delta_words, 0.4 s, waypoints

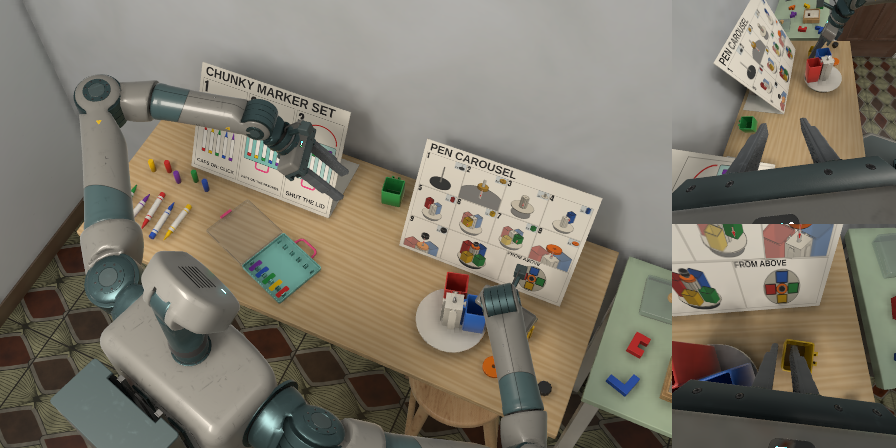R 346 1732 845, 25 92 31, 77 0 -63, 22. L -50 1520 1093, 64 76 -11, -18 0 -98, 60. Base. Camera 1775, -3 84 54, 100 4 0

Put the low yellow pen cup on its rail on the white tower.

R left 1 close 22 L right 0 B500500500
